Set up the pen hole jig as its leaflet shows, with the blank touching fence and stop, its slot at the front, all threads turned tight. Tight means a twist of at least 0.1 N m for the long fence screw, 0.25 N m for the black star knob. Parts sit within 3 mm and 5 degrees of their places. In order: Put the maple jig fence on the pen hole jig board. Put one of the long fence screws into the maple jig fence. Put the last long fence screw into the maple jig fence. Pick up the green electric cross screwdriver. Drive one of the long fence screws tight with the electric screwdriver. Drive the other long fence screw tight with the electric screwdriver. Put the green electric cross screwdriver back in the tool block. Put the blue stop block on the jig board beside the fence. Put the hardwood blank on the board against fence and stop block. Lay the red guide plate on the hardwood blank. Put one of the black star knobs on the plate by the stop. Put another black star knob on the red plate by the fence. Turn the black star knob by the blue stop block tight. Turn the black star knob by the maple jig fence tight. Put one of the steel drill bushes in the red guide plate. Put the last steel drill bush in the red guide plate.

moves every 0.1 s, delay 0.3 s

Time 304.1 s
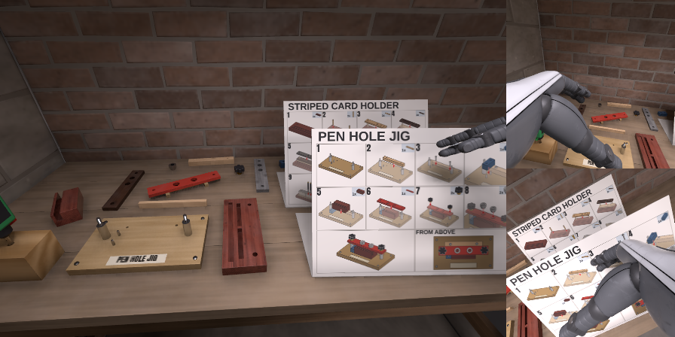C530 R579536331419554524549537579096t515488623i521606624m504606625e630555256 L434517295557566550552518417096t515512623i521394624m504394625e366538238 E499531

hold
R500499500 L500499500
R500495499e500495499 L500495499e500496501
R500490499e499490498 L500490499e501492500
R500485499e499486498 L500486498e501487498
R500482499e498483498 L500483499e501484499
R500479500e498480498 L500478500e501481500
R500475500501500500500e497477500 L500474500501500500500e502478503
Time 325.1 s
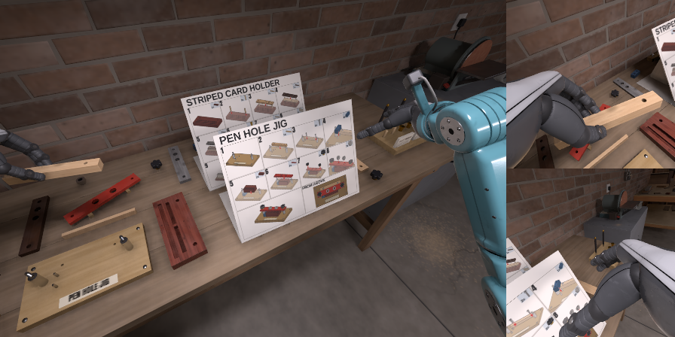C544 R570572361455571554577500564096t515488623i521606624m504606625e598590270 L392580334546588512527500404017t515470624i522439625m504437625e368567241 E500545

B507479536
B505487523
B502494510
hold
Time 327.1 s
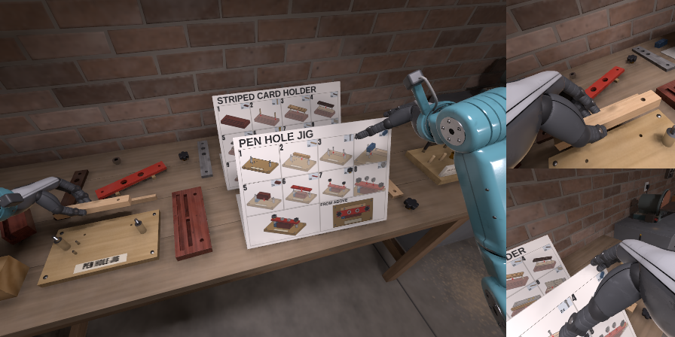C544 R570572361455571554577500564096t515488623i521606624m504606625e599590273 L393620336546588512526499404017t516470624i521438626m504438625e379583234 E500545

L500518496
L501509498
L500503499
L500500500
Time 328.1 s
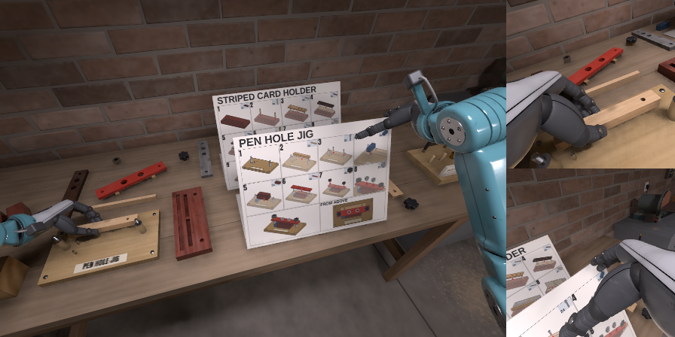C544 R570572361455571554577500564096t515488623i521606624m504606625e599590273 L394633333546588512527499404017t516470624i521438626m504438625e382588232 E500545

L500505500
L500504500
L500503500
L500502500
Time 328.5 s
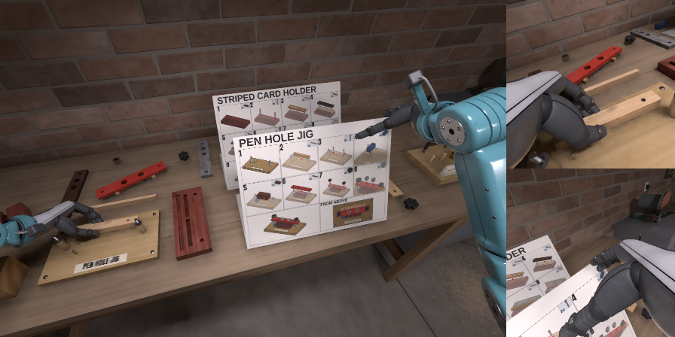C544 R570572361455571554577500564096t515488623i521606624m504606625e599590273 L393635334547587511525499403017t516470624i521438626m504437625e383589233 E500545

hold
Lt501485496i499511496
Lt501484495i499512495m500503499
Lt502482494i499513495m500504499
hold
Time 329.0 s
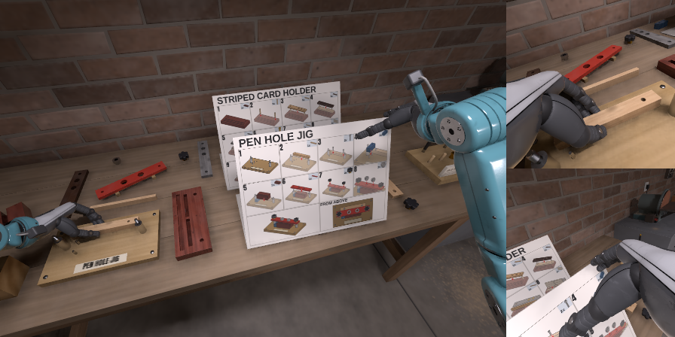C544 R570572361455571554577500564096t515488623i521606624m504606625e599590273 L393636334547587512525499403017t516470624i521438626m504438625e383589233 E500545

Lt501491497i500507498m500502499
Lt500501500i500500501m500500501
Lt500501500i500499500m500499500
Lt500501500i500498500m500498500
Lt500501500i500498499m500497500
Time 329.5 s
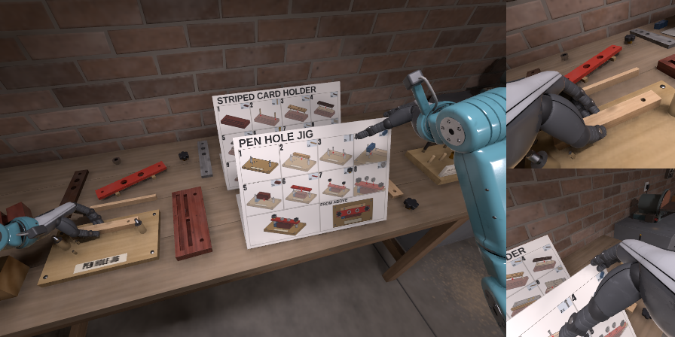C544 R570572361455571554577500564096t515488623i521606624m504606625e599590273 L393636334547587512525499403017t515470624i521439625m504438625e383589233 E500545

L500501500t500502500i500497500m500496500
Lt500506500i500492500m500491501
Lt500505500m500489501
Lt500503500m499489502
Lm499491502
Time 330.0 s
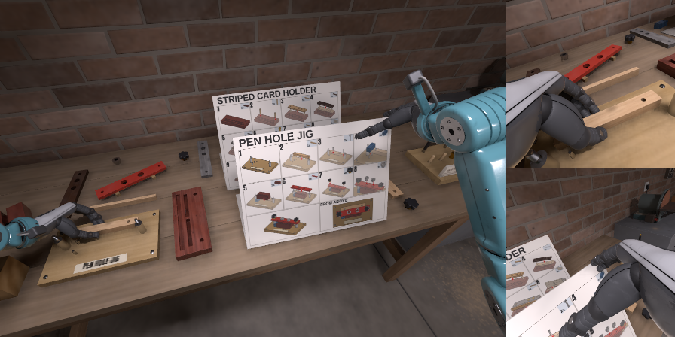C544 R570572361455571554577500564096t515488623i521606624m504606625e599590273 L393636334547587511525499403022t515473624i521436625m505437624e383589233 E500545

hold
hold
L500501500
Lm499496502
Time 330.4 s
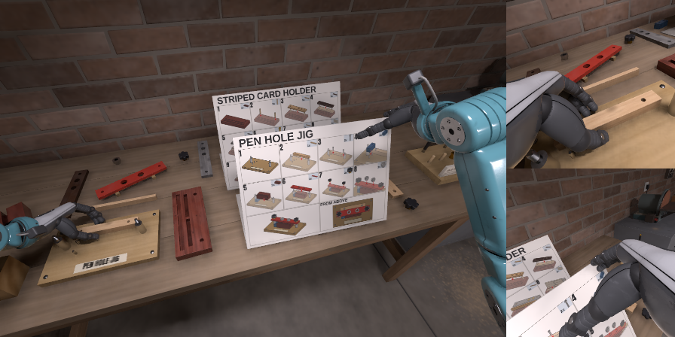C544 R570572361455571554577500564096t515488623i521606624m504606625e599590273 L393636334547587511525499403035t515478624i521429625m504427624e383589233 E500545

hold
L500501501m499497502
hold
Lm500497501
Lm500497501
R501500500 L500500500m500498501
R507500495501498500500 L500496500
R516500489501496501500 L499490500
R529502480502494502500 L498478499m500501500
R540502473503492502500 L497468499500500499500m500503499
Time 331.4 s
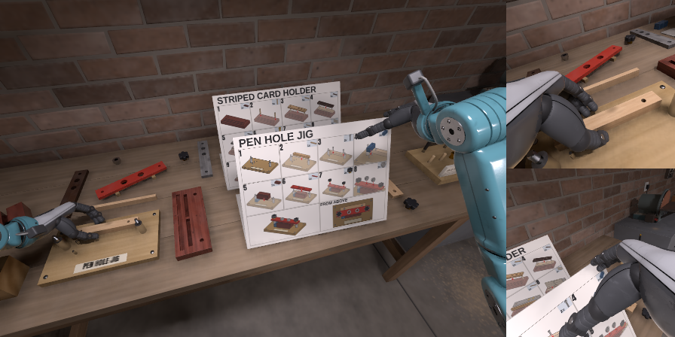C544 R571572361455571554577500564096t515488623i521606624m504606625e599590273 L393636334547587511525499403035t515478624i521429625m504427625e383589233 E500545

R545501469504490503500 L498461499501500496500
R545501468504489503500 L499457500502500493500
R545501468504490503500 L500454501502500491500
R546501468503490503500 L501455501503501490500
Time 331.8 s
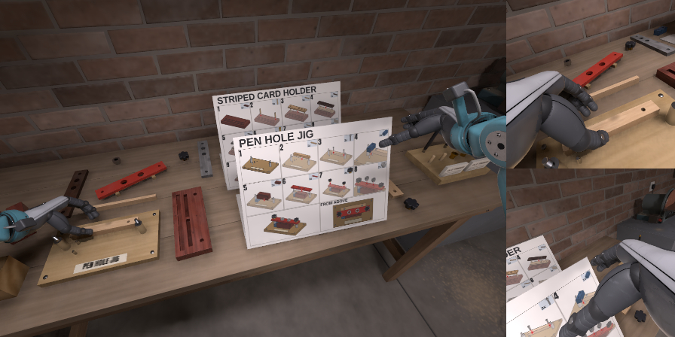C544 R582573353449568553571500570096t515488623i521606624m504606625e608591261 L392628333548587511525499403035t515478624i521429625m504427626e380586232 E500545

R547501469503490503500 L502464501502501491500
R547501469503490504500e502501478 L501477500501500494500
R546501469503490504500 L500489500501500497500
R545501469503490504500 L500497500
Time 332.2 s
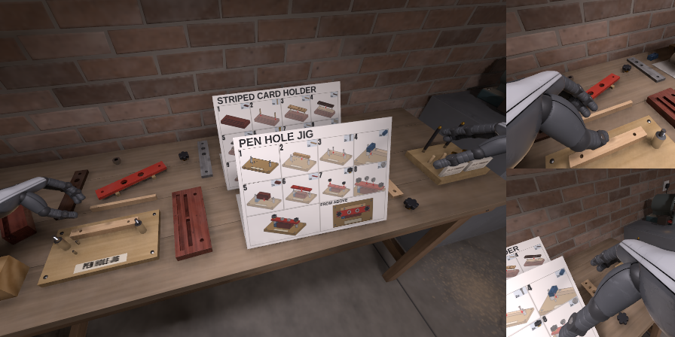C544 R603573338437562547558498581096t515488623i521606624m504606625e615591238 L393607334559579515524500403035t515478624i521429625m504428625e376580232 E500545

R545501469503489503500
R546502469502489503500
R546502469502490504500
R546501469502490504500
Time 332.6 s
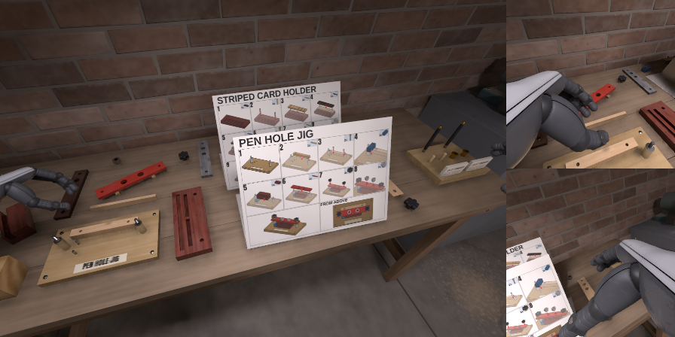C544 R620573326429557541548497588096t515488623i521606624m504606625e616591234 L393602333562577515524500403035t515478624i521429625m504428625e376580232 E500545

R545501470502489503500
R543501472501490503500
R533501478501493503500
R522501485500495502500
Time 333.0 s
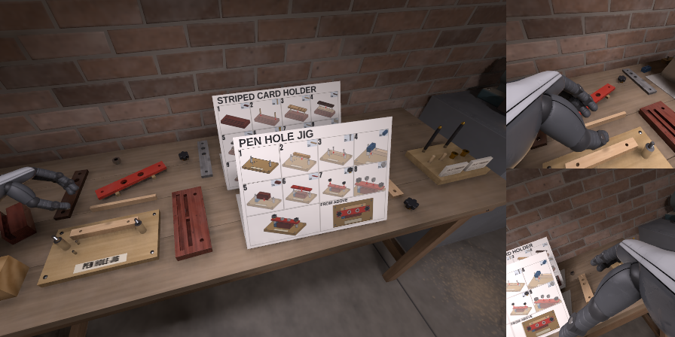C544 R639573312420551532534496594096t515488623i521606624m504606625e621584233 L393602334562577515524500403035t515478624i521429625m504428625e376580232 E500545

R510501492
hold
hold
hold
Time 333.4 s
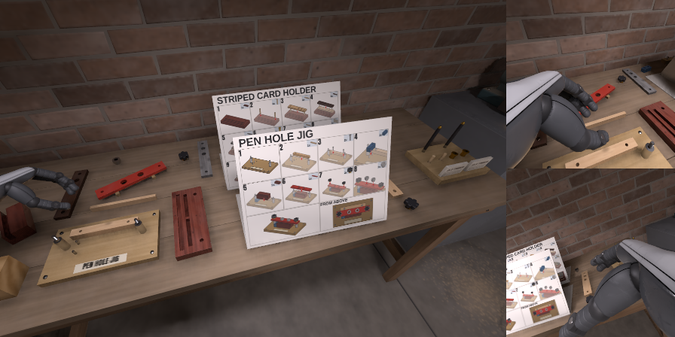C544 R653573302414546523523495597096t515488623i521606624m504606625e629571236 L393602334562577515524500403035t515478624i521429625m504428625e376580232 E500545

B501498504
B503490515
B506479530
R503502501 B509469545
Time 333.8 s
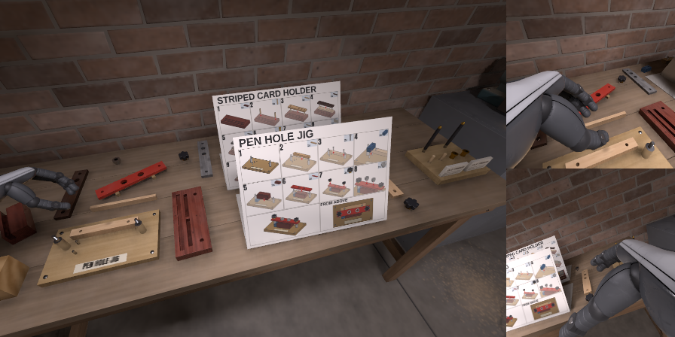C544 R653573302414546523523495597096t515488623i521606624m504606625e629571236 L393602334562577515524500403035t515478624i521429625m504428625e376580232 E500545

B512461557
B514456564
B515454568
B514455567
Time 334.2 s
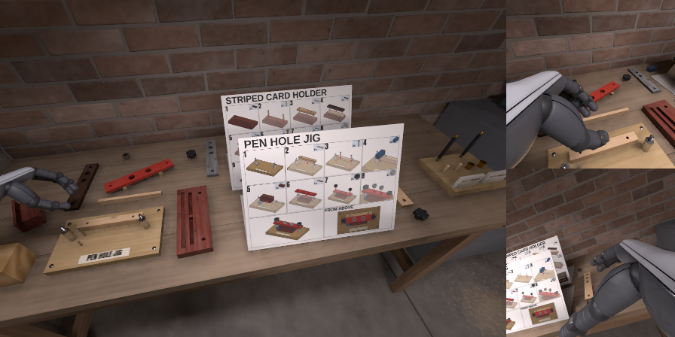C544 R654573302414547523523495597096t515488623i521606624m504606625e631571240 L393602334562577515524500403035t515478624i521429625m504428625e378580230 E500545

B513458563
B511464554
B509472542
B506482527
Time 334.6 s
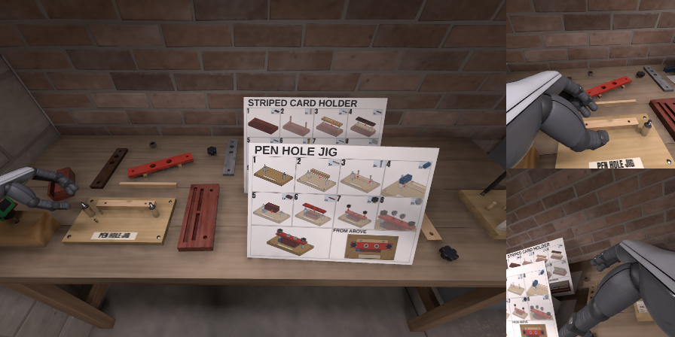C544 R653573302414547522523496597096t515488623i521606624m504606625e629571236 L393602333562577515524500403035t515478624i521429625m504428625e376580232 E500545

B502492513
B499494509
B497487520
B496475536
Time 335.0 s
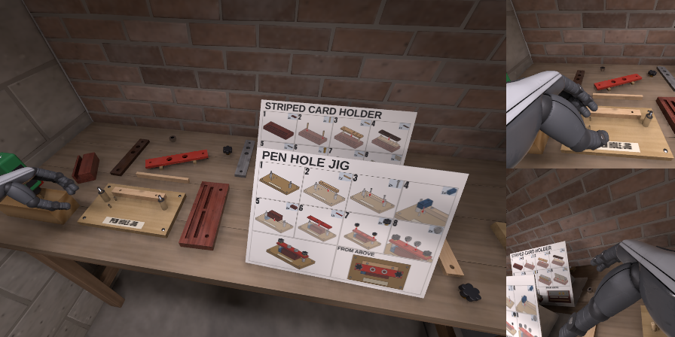C544 R653574302414546522523496597096t515488623i521606624m504606625e628571236 L393602333562577515524500403035t515478624i521429625m504428625e376580232 E500545

B495464550
B494457560
B494453567
B494452569
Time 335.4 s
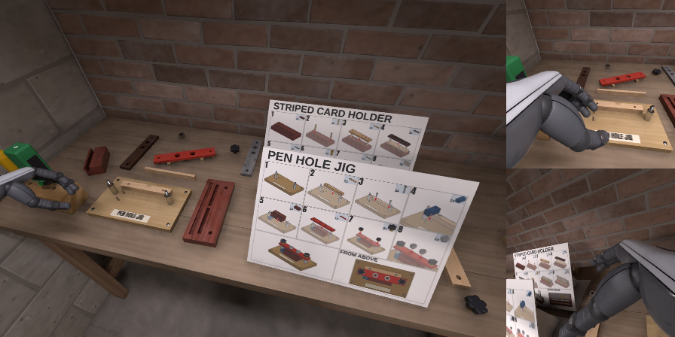C544 R654573302415547523523495597096t515488623i521606624m504606625e630571236 L394602334562577515524500403035t515478624i521429625m504428625e377580232 E500545

B495453566
B495458559
B495466549
B496475537
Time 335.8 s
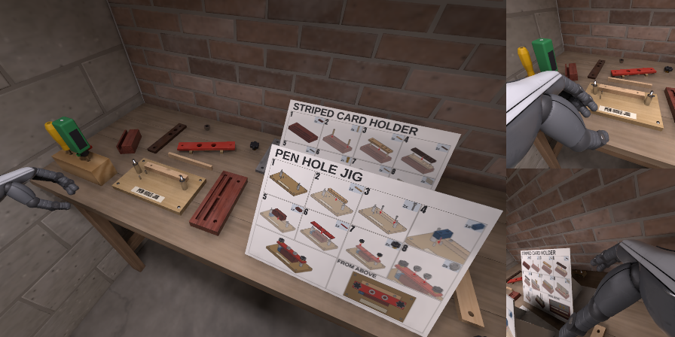C544 R654573302414547522523495597096t515488623i521606624m504606625e629571237 L393602334562577515524500403035t515478624i521429625m504428625e376580232 E500545

B498486522
B499494509
B495493512
B489485526
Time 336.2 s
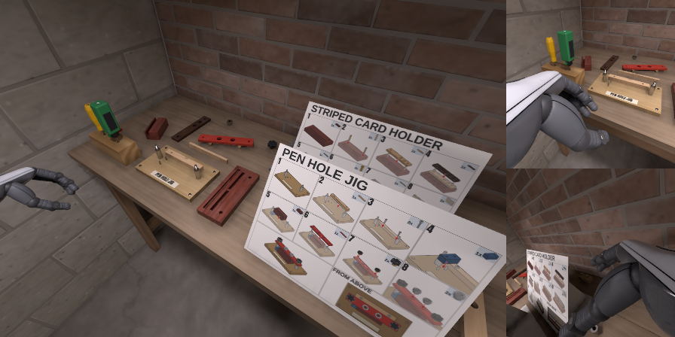C544 R653573302414546522523496597096t515488623i521606624m504606625e629571237 L393602334562577515524500403035t515478624i521429625m504428625e376580232 E500545

B483475543
B479466555
B476460564
B475458568
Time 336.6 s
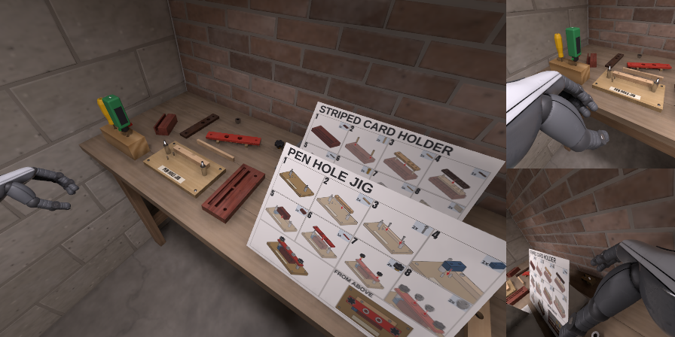C544 R654573302415547522523495597096t515488623i521606624m504606625e631571237 L394602333562577515524500403035t515478624i521429625m504428625e378580228 E500545

B475458568
B476461563
B479467555
B484474544
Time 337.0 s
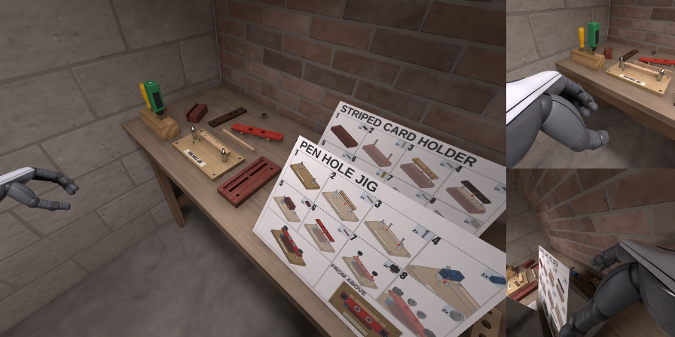C544 R653573302414547522523496597096t515488623i521606624m504606625e629571236 L393602334562577515524500403035t515478624i521429625m504428625e376580232 E500545

B490483530
B495492514
hold
hold
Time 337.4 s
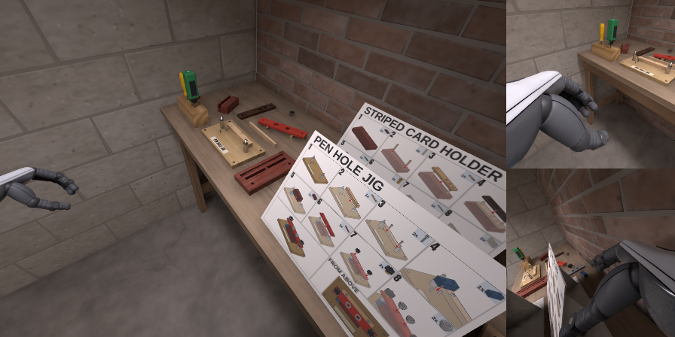C544 R653573302414546522523495597096t515488623i521606624m504606625e629571237 L393602334562577516524500403035t515478624i521429625m504428625e376580232 E500545

hold
hold
hold
hold
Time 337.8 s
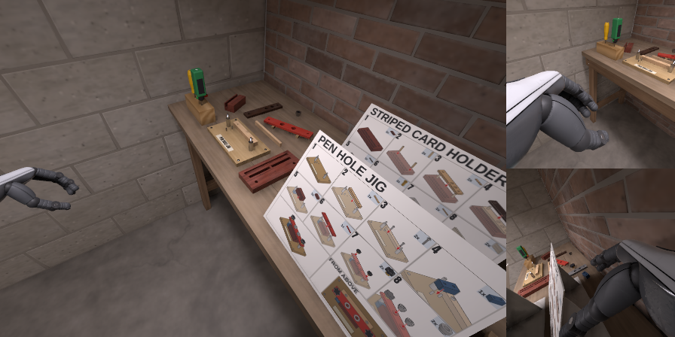C544 R654573302414547522523495597096t515488623i521606624m504606625e629571236 L393602334562577515524500403035t515478624i521429625m504428625e376580232 E500545

hold
R500501500 L500501500
R500507500e499508504 L500507500e502509501
R500515501e498518508 L500515500e503518502
R500522501e497525509 L500522501e503525502
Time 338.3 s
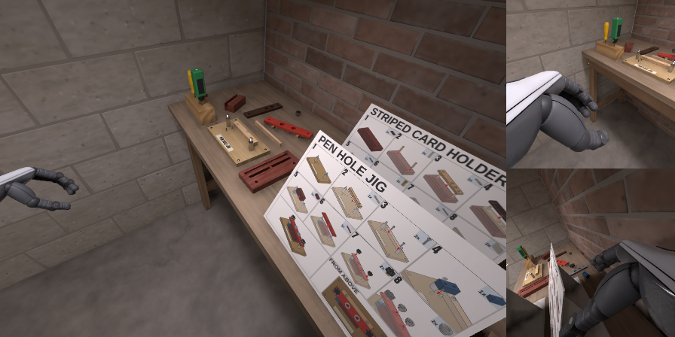C544 R654573302414547523523495597096t515488623i521606624m504606625e629571236 L393602334562577515524500403035t515478624i521429625m504428625e376580232 E500545

R500526501e497527508 L500527501e504527502
R500524500e498525507 L500525500e503526502
R500522500e499524506 L500522500e502524501
R500522500499500500500e499524505 L500521500e502524502
